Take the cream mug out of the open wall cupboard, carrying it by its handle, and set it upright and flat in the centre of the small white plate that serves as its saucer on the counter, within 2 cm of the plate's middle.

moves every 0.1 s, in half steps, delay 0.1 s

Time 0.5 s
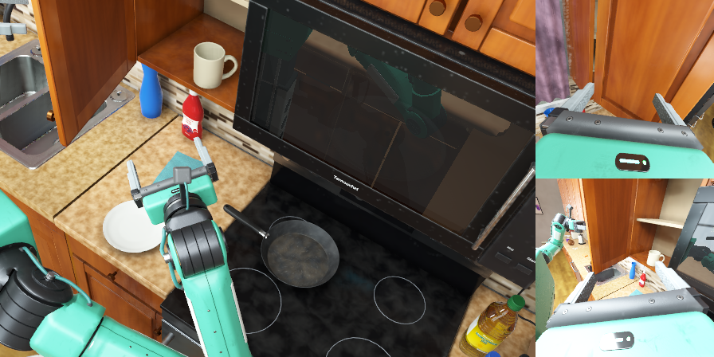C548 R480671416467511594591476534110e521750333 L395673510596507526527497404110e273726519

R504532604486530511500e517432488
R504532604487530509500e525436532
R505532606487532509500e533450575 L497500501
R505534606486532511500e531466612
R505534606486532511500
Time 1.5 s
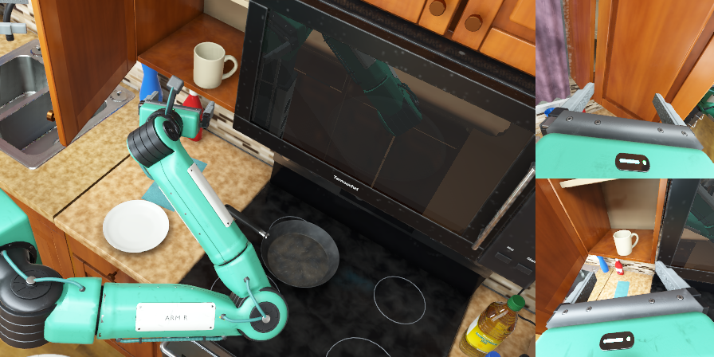C548 R483690474517535592598497483110e529728372 L395673510596507526527497404110e274727520

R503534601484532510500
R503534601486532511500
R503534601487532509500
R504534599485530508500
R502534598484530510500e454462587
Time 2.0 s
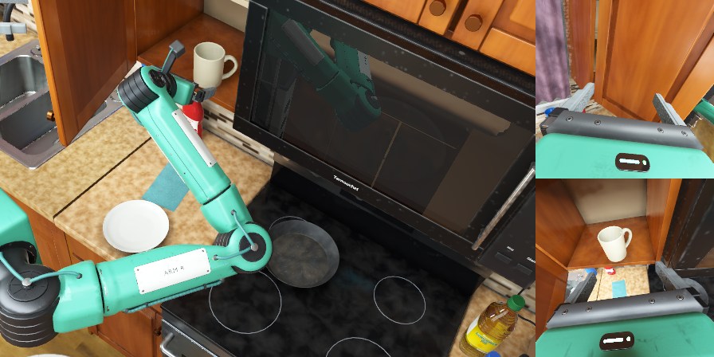C548 R485699502538550578589501455110e521723403 L395673511596507526527496404110e274727520

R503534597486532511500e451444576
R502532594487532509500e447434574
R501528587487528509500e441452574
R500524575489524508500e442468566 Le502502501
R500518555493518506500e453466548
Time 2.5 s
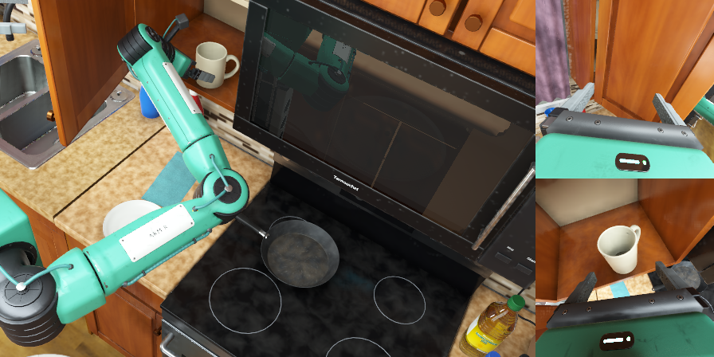C548 R485708528552564557574501432110e507711424 L395673511596507526527496404110e273726519

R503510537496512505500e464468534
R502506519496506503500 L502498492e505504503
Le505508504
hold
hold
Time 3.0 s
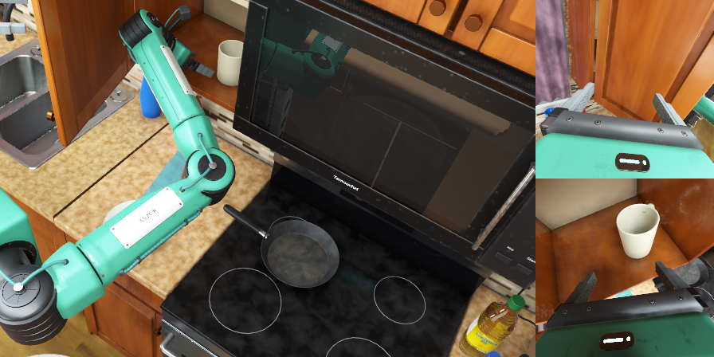C548 R486711536555567550568499427110e500705432 L395673510596507526527497404110e273726519

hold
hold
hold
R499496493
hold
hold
